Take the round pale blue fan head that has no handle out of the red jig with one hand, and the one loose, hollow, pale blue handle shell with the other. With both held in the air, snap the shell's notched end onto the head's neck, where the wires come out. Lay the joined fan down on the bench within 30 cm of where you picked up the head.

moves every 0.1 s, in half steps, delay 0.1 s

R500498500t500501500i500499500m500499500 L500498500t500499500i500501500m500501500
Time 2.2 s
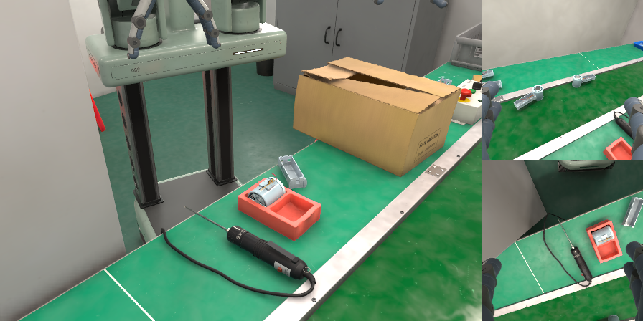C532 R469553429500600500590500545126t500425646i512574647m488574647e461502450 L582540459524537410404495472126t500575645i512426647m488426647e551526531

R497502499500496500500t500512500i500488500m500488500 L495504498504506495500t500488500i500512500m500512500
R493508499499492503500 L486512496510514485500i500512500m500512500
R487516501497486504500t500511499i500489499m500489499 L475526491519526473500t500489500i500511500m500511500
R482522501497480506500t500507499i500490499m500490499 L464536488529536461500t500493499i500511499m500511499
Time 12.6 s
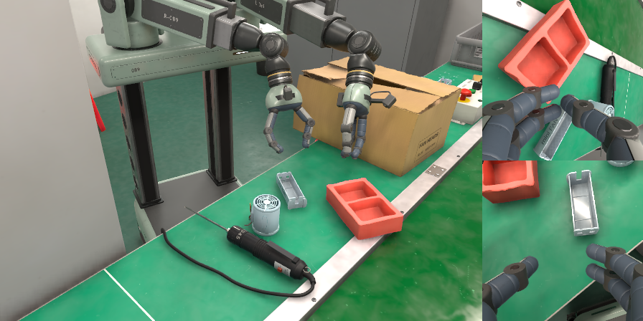C532 R529627467517584449402509483050t500466645i512533647m488533647e497571510 L557616441480574435452435441000t500506645i512490647m488493646e555568501

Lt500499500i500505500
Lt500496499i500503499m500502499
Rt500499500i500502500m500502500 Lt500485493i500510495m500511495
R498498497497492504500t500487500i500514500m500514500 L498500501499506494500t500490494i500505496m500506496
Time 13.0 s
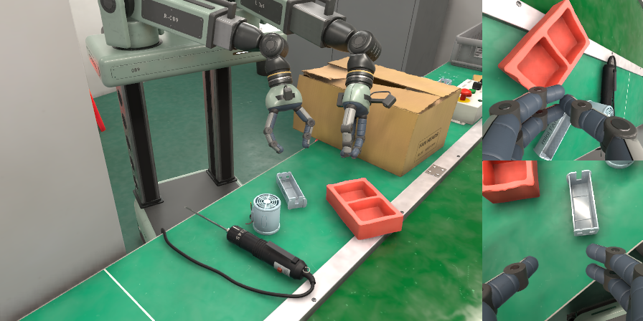C532 R529627467517584449402509483050t500465645i512533647m488533647e497571510 L557616441480574435452435441000t500503645i512495646m488495646e555568501

R495498491494478510500i500513500m500513500 L497500499497516486500t500509499i500491500m500491500
R491498484488458520500t500490500 L494500501496530472500t500522502i500476502m500481501
R487498477484438529500 L491500500494542460500t500527502i500475502m500475501
R484498472479426537500 L489502501492552452500t500524502i500479501m500478501
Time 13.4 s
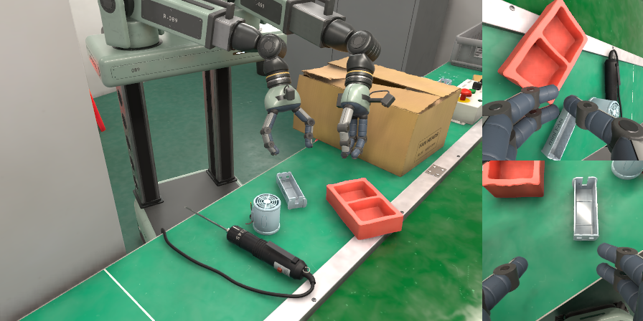C532 R528627465519583448407498463074t500454646i512545647m488545647e495571509 L556616441481575436437441450023t500520645i512478647m488481646e554567501

R482498469478418539500 L489502501491558448500
R482498467477416540500 L487502501490560446500t500507500m500493500
R482496467477414540500 L487502501490560446500
R482496467474414540500 L485502502490562446500
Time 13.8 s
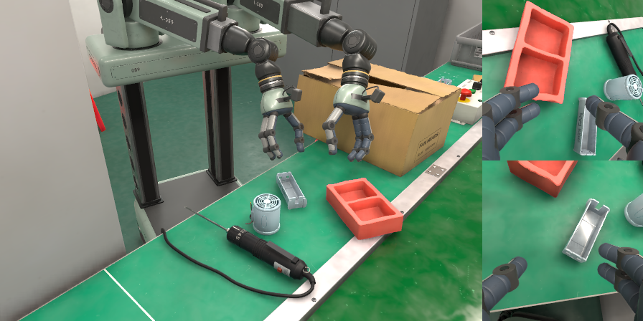C532 R525627460525582448438473427075t500453646i512545647m488545647e490571505 L554617442483577438409463480049t500534646i512467647m488468647e552567500

R481494465474412540500 L486502503490562446500
R481494465472412541500 L486502503491562448500
R480494463472414541500 L483502503493562447500
R480494463471414539500 L483504503493562447500
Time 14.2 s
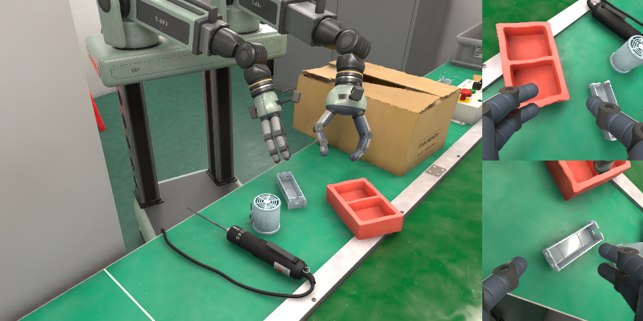C532 R523626455531581450482453413075t500453646i512545647m488545647e485571501 L552617442485578440401489511050t500534646i512467647m488467647e549566500

R479492462471414539500 L481504504493562447500
R478492460470412537500 L481504504493564447500
R477490458470412537500 L480502504493564447500
R477490458468412536500 L480502504494564448500
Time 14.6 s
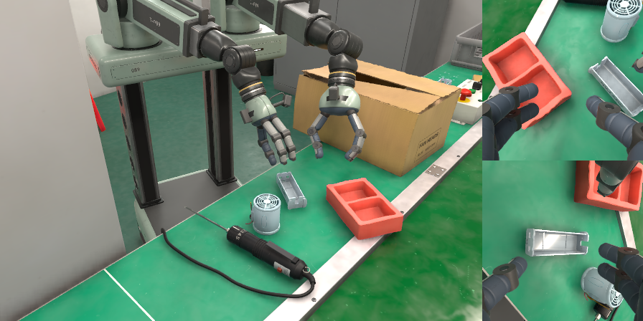C532 R519625448538581455541441430075t500453646i512545647m488545647e478571493 L549618443488580442417524550050t500534646i512467647m488467647e544566500

R474488457468412536500 L478504505494564448500
R474488457467412535500 L478504505496564447500
R473488456468412534500 L476504506497564449500
R472486454467412532500 L476504506497566449500
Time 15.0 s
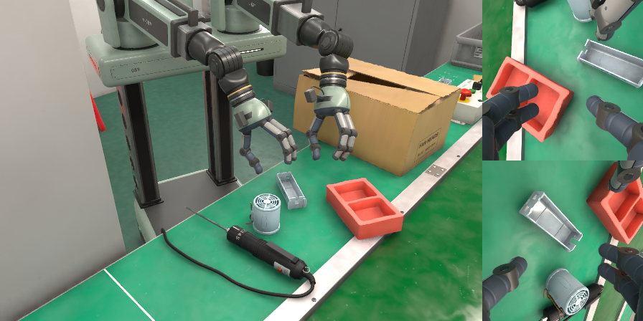C532 R515623441543581460575443466075t500453646i512545647m488545647e474570486 L546619444491582443446544572050t500534646i512467647m488467647e541566501

R471484452466410530500 L474504507498566451500
R470482450467410527500 L473504508499566448500
R469482449466410526500 L470504508500564450500
R468482447465410524500 L470504508501564449500
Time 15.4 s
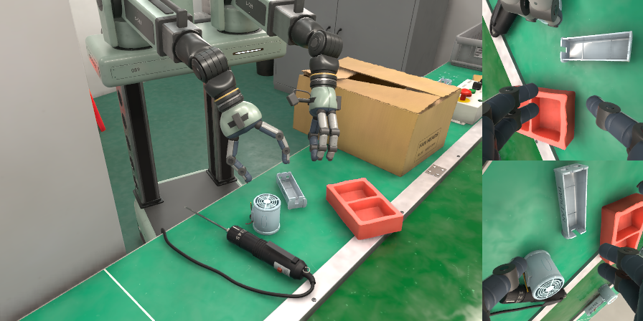C532 R510621434548582468588456519075t500453646i512545647m488545647e469568475 L542620445494583445491555583050t500534646i512467647m488467647e536566501

R468480447465408524500 L468504509501564449500
R466480448467408523500 L466504510504566450500
R466480448467408523500 L465506511504566450500
R471484448467410523500 L465506511506566449500
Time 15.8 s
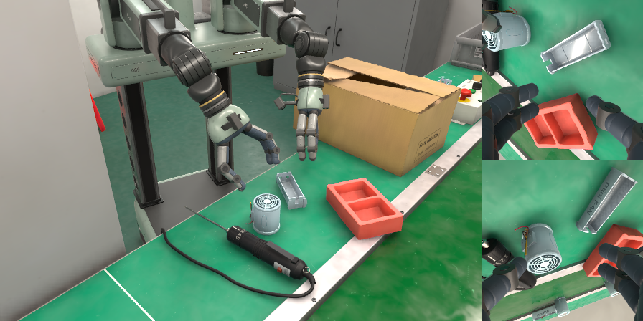C532 R504618424551584480564479573075t500453646i512545647m488545647e463564459 L536621447499585447544548576050t500534646i512467647m488467647e528566502

R475490447469414522500 L465506511504564450500
R489508456474430519500 L465504511504564450500
R506530465482450512500 L465504511504564450500
R513536479489472509500 L466508510504564450500
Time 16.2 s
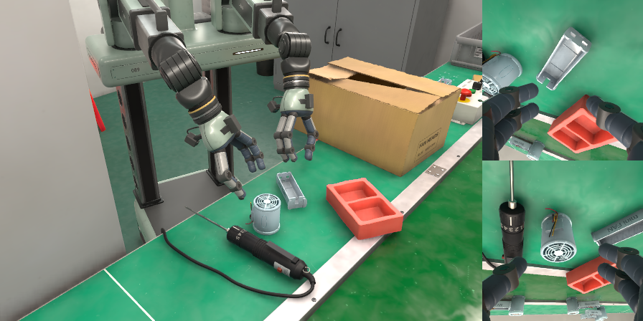C532 R501618417548587488531496595075t500453646i512545647m488545647e462562449 L530622448504586449576530557050t500534646i512467647m488467647e522566503

R512526489 L467512511505562451500
L473522508504552459500
L479534507504538470500
L487534505502524483500
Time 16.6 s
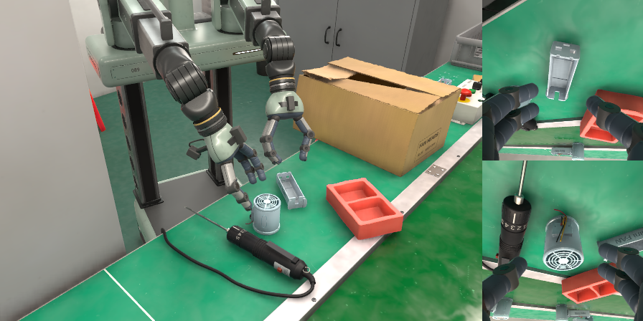C532 R503622415547588489523500597075t500453646i512545647m488545647e465566445 L525626450510585449597504525050t500534646i512467647m488467647e514569505

hold
R501498502 L498508501
hold
hold
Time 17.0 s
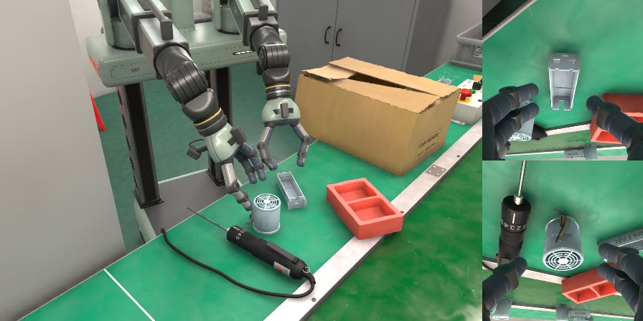C532 R503622415547588489523500597075t500453646i512545647m488545647e465566445 L524629450510585448598500520050t500534646i512467647m488467647e513572506

hold
R510516497 L500514500
R520536496 L501530502
R528554493 L501544502
R533560493 L501546502499500498500
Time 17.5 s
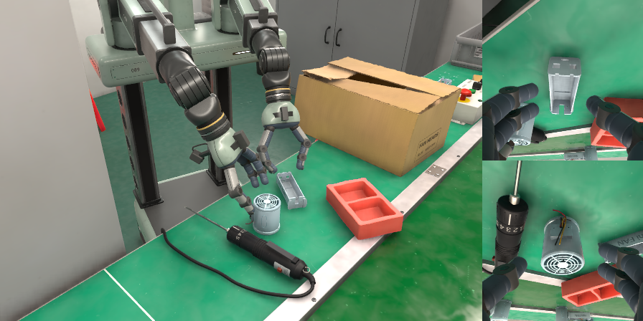C532 R506627414547588489523500597075t500453646i512545647m488545647e467570444 L524633450510585448598500520050t500534646i512467647m488467647e513575506

R528554493499502498500 L500542500
R525542495 L498534501
R515526498 L498522501
hold
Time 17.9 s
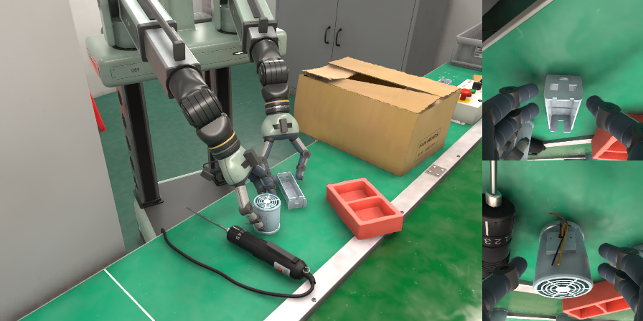C532 R510634413547587488524500597075t500453646i512545647m488545647e470576443 L524639450511585448598500520050t500534646i512467647m488467647e513579506

hold
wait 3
R499498498t500505500i500495500m500495500 L501500502t500495500i500505500m500505500
R501500497 L503502501
Rt500505500i500495500m500495500 Lt500494500i500505500m500505500
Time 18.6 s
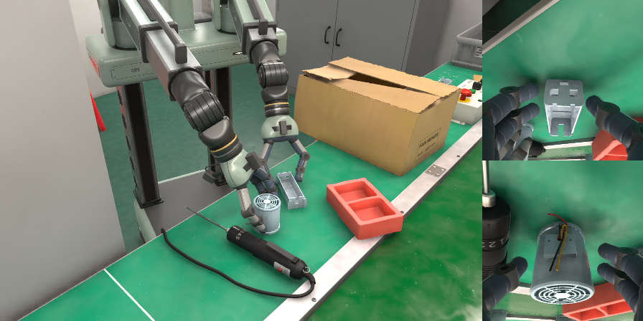C532 R510635413548587488524500597069t500456646i512542647m488542647e471577443 L524640450511585448598500520044t500531646i512470647m488470647e513581506

Rt500505500i500495500m500495500 Lt500494500i500505500m500505500
R500498500t500505500i500495500m500495500 L500500500t500494500i500505500m500505500
Rt500505500i500495500m500495500 Lt500494500i500505500m500505500
Rt500505500i500495500m500495500 Lt500494500i500506500m500505500
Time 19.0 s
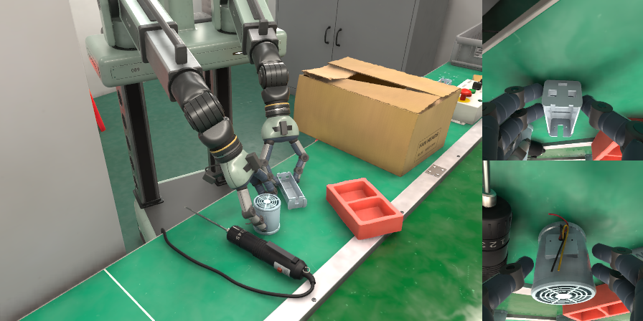C532 R510636413548587488524500597058t500462646i512537647m488537647e471577443 L524640450511585448598500520034t500525646i512473647m488474647e513581506

Rt500505500i500495500m500495500 Lt500500499i500506500m500500499
Rt500505500i500495500m500495500 Lt500497499i500502499m500502499
Rt500500499i500499500m500495500 Lt500485495i500511497m500511497
Rt500507498i500495499m500496499 Lt500472488i500519493m500521493
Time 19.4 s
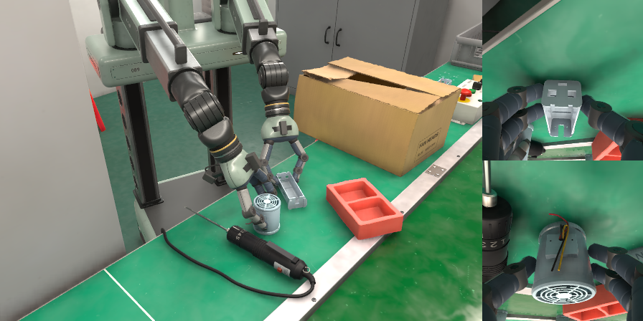C532 R510636413548587488524500597052t500464646i512534647m488533647e471577443 L524640450511585448598500520032t500524646i512474647m488475646e513581506

Rt500520495i500485497m500486497 L500498500t500465482i500527490m500528490
Rt500533489i500476493m500477493 L500484500t500467483
R500496500t500535487i500473492m500474492 L500466500501498502500t500473487i500523492m500524492
R500484500t500535487i500472492m500473492 L500444500501496506500t500477491i500519494m500520494
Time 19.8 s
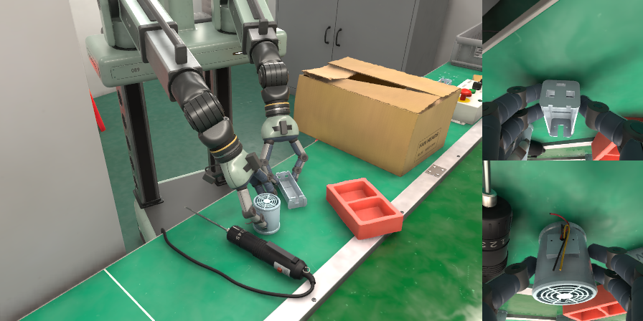C532 R510636413548587488524500597049t500467645i512533646m488532646e471577443 L524639450511585448598500520030t500521645i512475646m488475646e513580506

R500466500502502499500t500534487 L497430499502492515500
R503446501508506498500i500471492 L493432499501486527500
R504434503518512495500m500472492 L490440499502480540500
R510444501532524491500 L489450497501474547500
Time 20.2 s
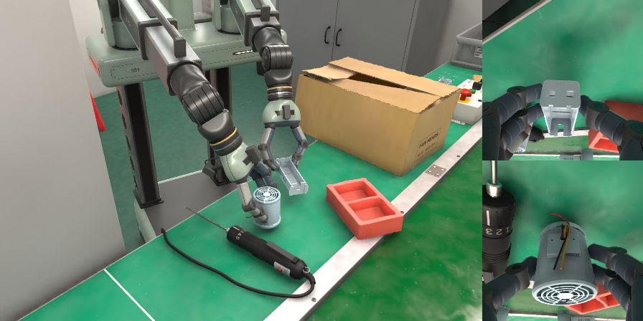C532 R511628413548587490527496596048t500467645i512533646m488532646e471572442 L523628450503586450595512527030t500522645i512475646m488475646e516570505

R513464502546536488500 L488454495503474551500
R514482501557542487500 L487456498503472551500
R514488501560546485500 L487456498504474553500
R515490503560546485500 L487456498502472554500
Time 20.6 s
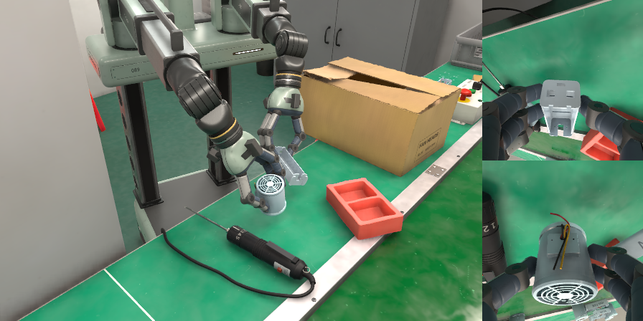C532 R513624414553585502543471585048t500467645i512533646m488532646e471569437 L521621450488586450584535540030t500522645i512475646m488475646e521566504

R515490503560546485500 L487458498502474554500
R516492505560546485500 L487458498503472551500
R515492503560546485500 L487458498503474551500
R515492503559546483500 L486458499503474551500
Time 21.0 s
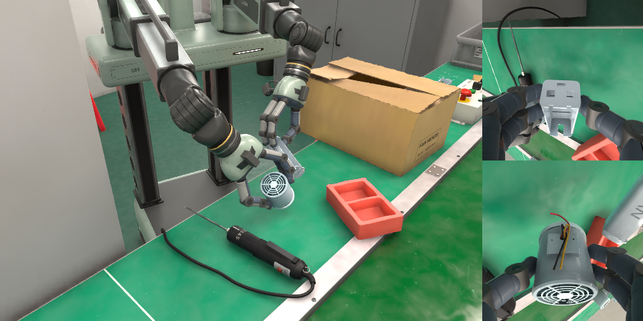C532 R516622414564575516560438551048t500467645i512533646m488532646e468573428 L518613449468579448559559555030t500522645i512475646m488475646e528562504

R516490505559546483500 L487460498502474554500
R516490505559546483500 L487460501502472554500
R515492506560546485500 L487460501504472553500
R515492506560546485500 L487458501503472551500
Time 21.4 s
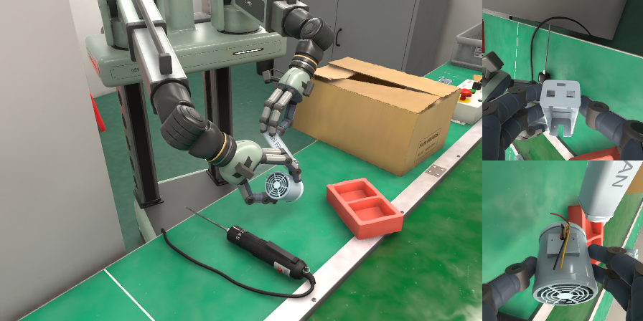C532 R519621415576562521562422509048t500467645i512533646m488532646e465578426 L515606449454568443529572563030t500522645i512475646m488475646e533562507

R516492507560546485500 L486458499503474551500
R516492507557544484500 L486458499501474552500
R515492506553542484500 L486460499501474552500
R512494505545536486500 L486460499503472551500
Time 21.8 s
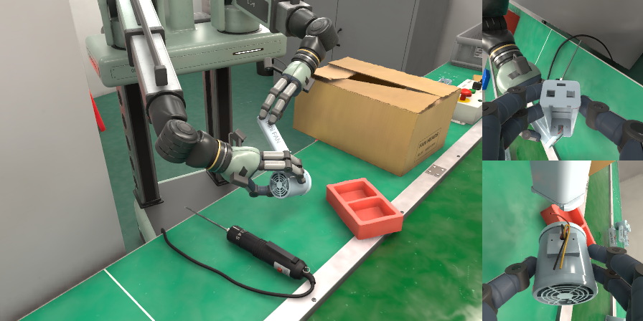C532 R522619416586548518551421467048t500467645i512533646m488532646e462584428 L512599449445554436497575566030t500522645i512475646m488475646e535563510

R509494504536528491500 L486462499503474551500
R505496502522516495500 L489472492504474548500
L491486484503478542500
R501498502503502498500 L495506475501484531500
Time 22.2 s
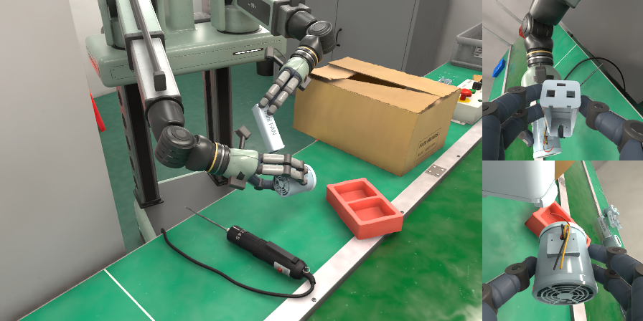C532 R523619417590541515543426448048t500467645i512533646m488532646e461587430 L510594447442540429466568565030t500522645i512475646m488475646e535566513

L498520471499490519500
L502526474
L503524477499498503500
L502516487
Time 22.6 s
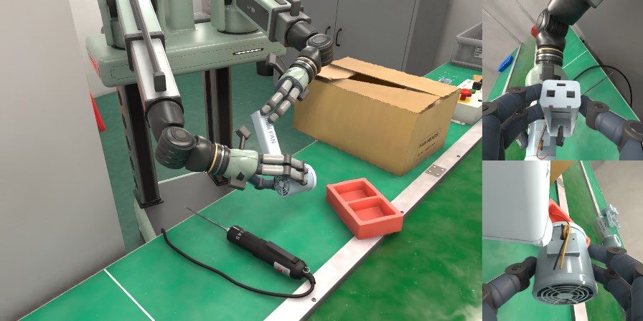C532 R523619417590541515542426448048t500467645i512533646m488532646e461587431 L510597443442535426458565563030t500522645i512475646m488475646e535571510

L501508493
hold
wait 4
L506504499497500499500
L510510497495500498500
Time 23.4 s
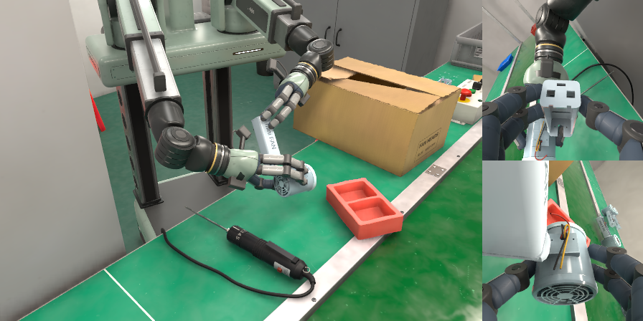C532 R523619417590541515542426448048t500467645i512533646m488532646e461587431 L510599442442535426458565564030t500522645i512475646m488475646e535572509

L510512494495500498500
L510510492
L505506493
L503504494
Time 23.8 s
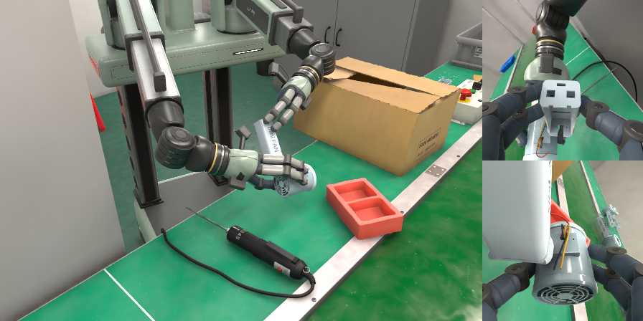C532 R523619417590541515542426448048t500467645i512533646m488532646e461587431 L512600441442533425459567562030t500522645i512475646m488475646e536574508

L503500496497498499500
L504496495493498499500
L504492495490496499500
L506492494489496497500
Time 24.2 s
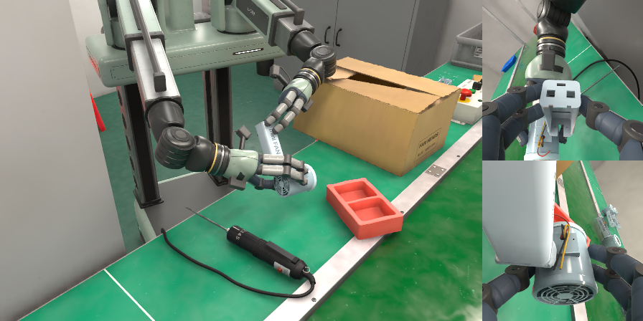C532 R523619417590541515542426448048t500467645i512533646m488532646e461587431 L513601440443532424458568560030t500522645i512475646m488475646e537576508

L506492494489496497500
L506492494489496497500
L510492497487496498500
L514494501486494496500
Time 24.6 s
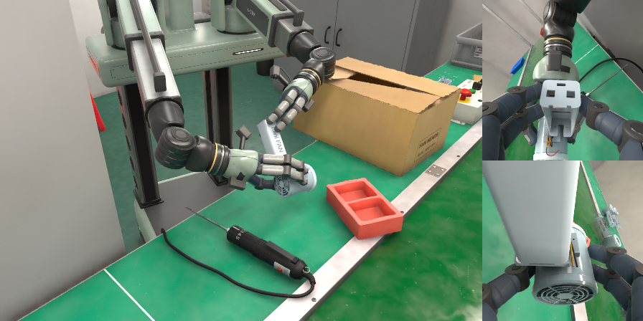C532 R523619417590541515542426448048t500467645i512533646m488532646e461587431 L514600439445528421458572555030t500522645i512475646m488475646e536576508

L520498507489496497500
L522500511
hold
hold
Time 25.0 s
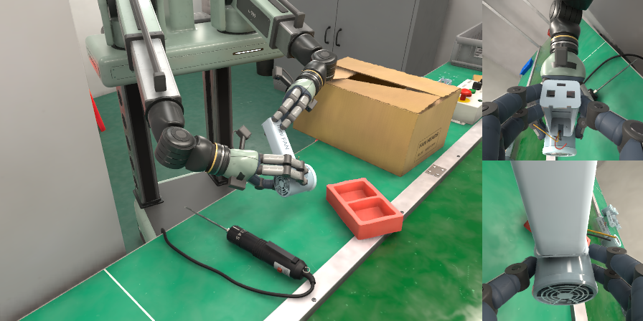C532 R523619417590541515542426448048t500467645i512533646m488532646e461587431 L517599439447524418458576550030t500522645i512475646m488475647e538578511

L498498501
L495498498
hold
hold
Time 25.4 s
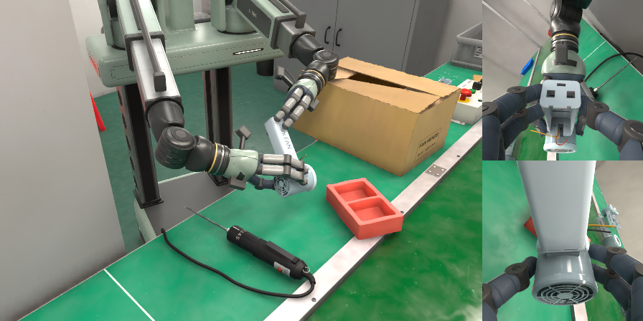C532 R523619417590541515542426448048t500467645i512533646m488532646e461587431 L517599440447524418458576549030t500522645i512475646m488475647e538578511

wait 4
L498498501
hold
hold
R498498501 L499500498t500477491m500521493
R499496503 L501502497t500474488i500522492m500523491
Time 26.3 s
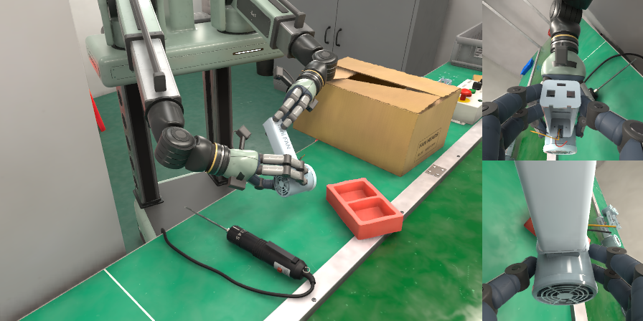C532 R523619417590541515542426448048t500467645i512533646m488532646e461587431 L516599439448524418458576549030t500522645i512475646m488475647e537578511

R497494504 L503502496t500475489m500523492
R498492505 L503504496t500477491i500519494m500521493
R497492506 L503504494t500476489i500520493
R498492508 L503506494t500472487i500523492m500524491
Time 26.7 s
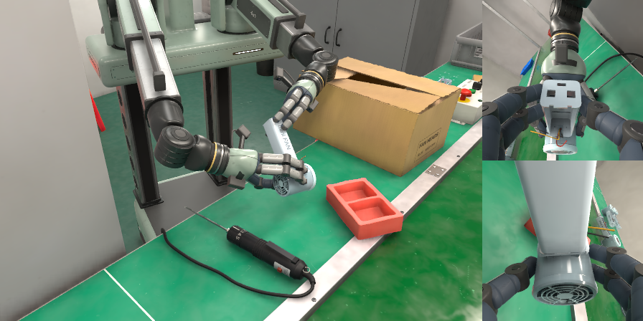C532 R523618417590541514542426448048t500467645i512533646m488532646e460587431 L517600439447524418458576549030t500522645i512475646m488475646e538578510

R498490508 Lt500470486i500525491m500526490
Lt500469484i500527490m500528489
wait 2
R497494504 L503502496
R501496502 L500500500
R500498500 L500498500
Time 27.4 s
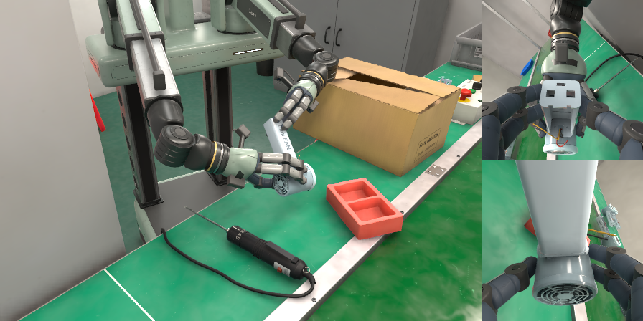C532 R523618417590541514542426448048t500467645i512533646m488532646e460587431 L517600439447524419458576549030t500521645i512475646m488475646e538578510

R501500497 L498498501
R501500497 L498496501
hold
L499496503
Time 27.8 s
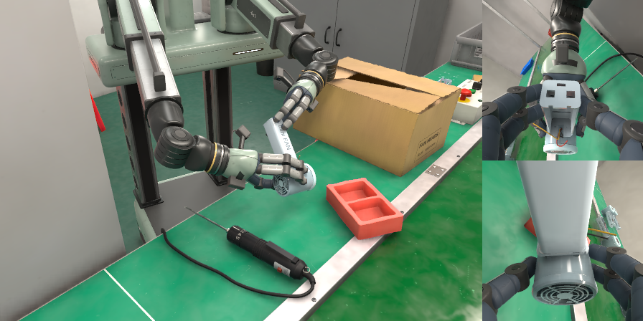C532 R523619417590541515542425448048t500467645i512533646m488532646e460587431 L517600439448524418458576550030t500521645i512475646m488475646e537578510

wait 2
L499498503t500483494i500514496m500515496
Lt500500499i500501500m500501500
Lt500502500i500498500m500498500
R500498500 Lt500504500i500496500m500496500
Lt500511500i500490500m500490500
Lt500525500i500476499m500476499
Lt500533500i500468499m500468499
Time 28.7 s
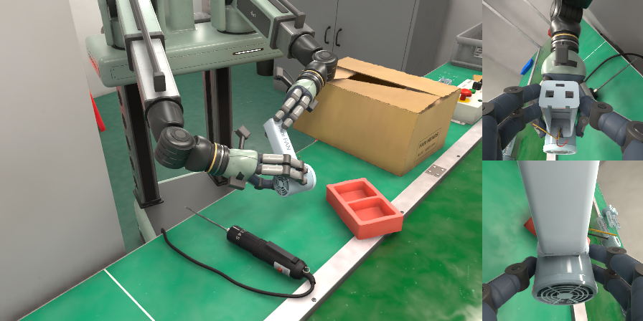C532 R523619417590541515542426448048t500467645i512533646m488532646e460587431 L516600439447524418458576550045t500530645i512468647m488468647e537578511

Lt500529500i500471499m500470499
Li500482500m500481500
Lt500511500m500492500
hold
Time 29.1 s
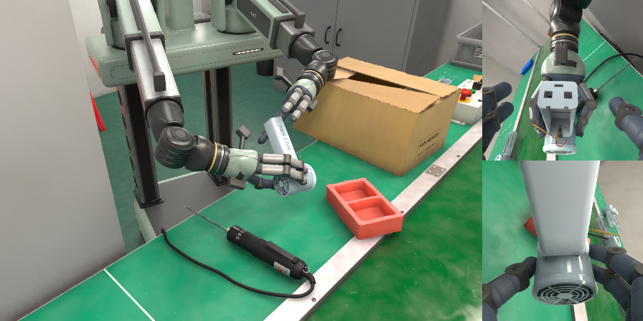C532 R523619417590541515542426448048t500467645i512533646m488532646e461587431 L517600439447524418458576550106t500560646i512437646m488437647e537578511

hold
hold
hold
hold
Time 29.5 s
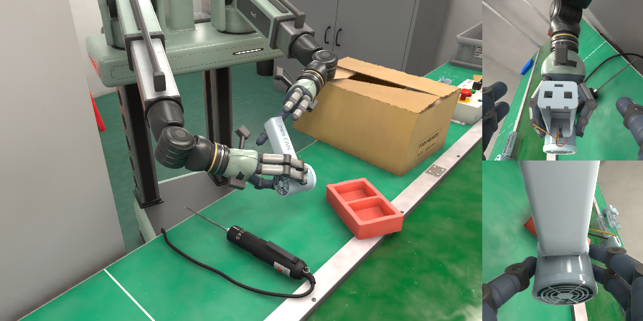C532 R523619417590541515542426448048t500467645i512533646m488532646e461587431 L517599439447524418458576550115t500566646i512435647m488435647e537578511

hold
L506496510
L517490527
L539484540506496503500
Rt500533488i500471491m500472491 L561478544514488508500
L578478521527474515500
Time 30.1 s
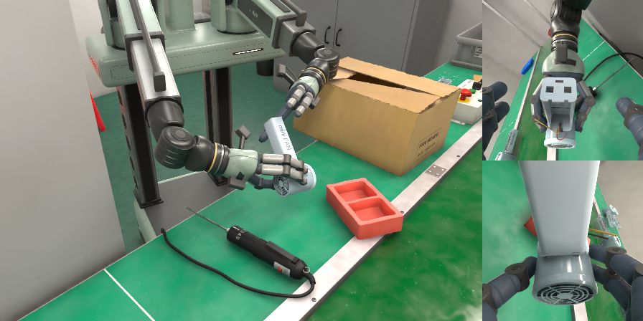C532 R523619417590541515542426448048t500467645i512533646m488532646e461587431 L519598443448525418458576550115t500566646i512435647m488435647e539577514

L584482483539462524500
R503498505494498506500 L586488450549452530500
R510498513485496515500 L588496432551446534500
R519498526473490526500 L591504438551440534500
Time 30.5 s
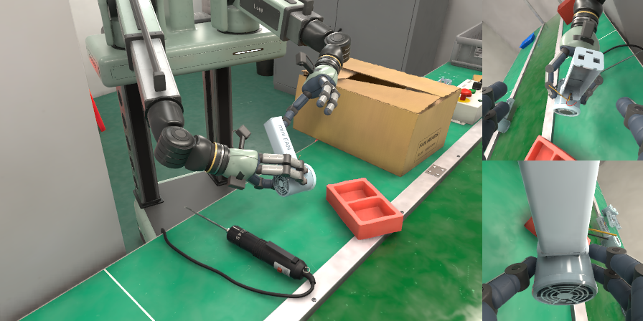C532 R523619417590542515543426449048t500467645i512533646m488532646e461587431 L533596442459536416440559554115t500566646i512435647m488435647e544570514

R529498539463484537500 L595516449546436534500
R534498549452480545500 L597526464544432533500
R537500555446480551500 L598534475538430531500
R539498558444478552500 L600542486535428531500
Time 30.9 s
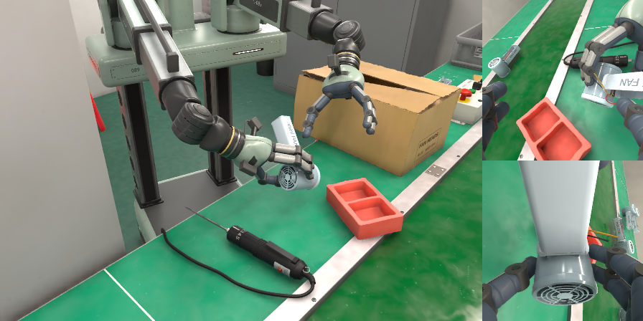C532 R527619422579560512560427467048t500467645i512533646m488532646e469578438 L549599433480554418414531541115t500566646i512435647m488435647e548563504

R539498558442478553500 L602548494534426529500
R540500560443478554500 L601552501531426526500
R542502559443478554500 L599554505529428523500
R542502559443478554500 L586550507525436520500
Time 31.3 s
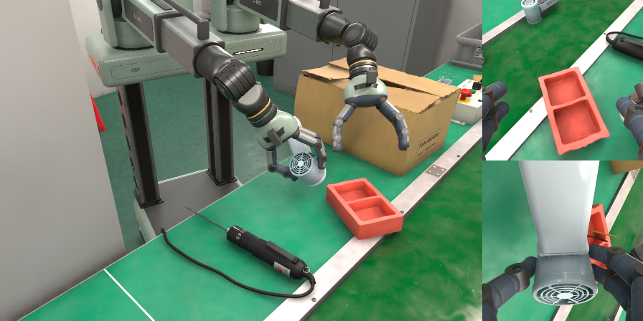C532 R533620432556583497583444498048t500467645i512533646m488532646e485567455 L567607431502568427401509506115t500566646i512435647m488435647e552563497

R539502558442478553500 L570542507520446516500
R539512558444478552500 L549528505513462511500
R537528555446480551500 L527514503507478505500
R530546545456484540500
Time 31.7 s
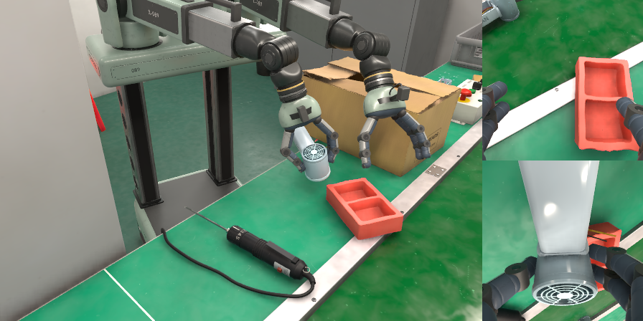C532 R540622442528591470595480525048t500467645i512533646m488532646e507565480 L581615432517578440404500472115t500566646i512435647m488435647e557565490

R518560529471488525500
R507560512486494512500
R502552503
R498536501
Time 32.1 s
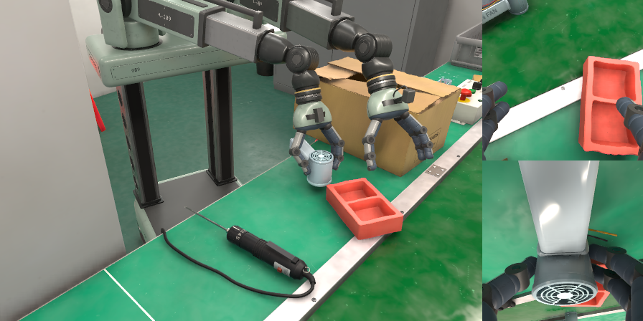C532 R543632447516588456594499533048t500467645i512533646m488532646e513574487 L581616433519579441405500470115t500566646i512435647m488435647e557565490

hold
hold
hold
R500498500
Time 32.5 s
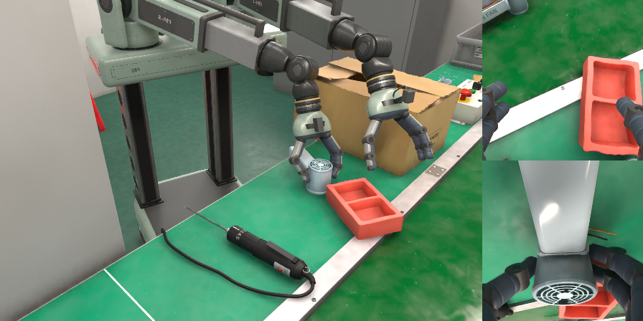C532 R543635447516589456594499533048t500467645i512533646m488532646e513576487 L581616433519579441405500470115t500566646i512435647m488435647e557565490

hold
Rt500526493i500478494m500479494
Rt500509499i500492499m500493499
R498500501t500499500i500501500m500501500
Rt500497500i500503500m500503500
R498498501t500496500i500505500m500505500
